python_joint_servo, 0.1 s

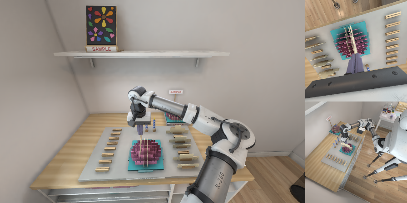R joints 53 102 -74 115 -73 99 -114, 660 47 207, 0 0 -100, 2 100 0, 0. Torso joints 642. Base. Camera 261 -3 620, 87 -3 -49, -4 -100 0
arm.servo_j([0.923, 1.772, -1.297, 2.001, -1.269, 1.728, -1.988])
arm.gripper.move(0.000)
torso.move(0.642)
base.move(0.000, 0.000, 0.000)

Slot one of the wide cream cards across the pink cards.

arm.servo_j([0.911, 1.767, -1.309, 2.006, -1.279, 1.723, -1.994])
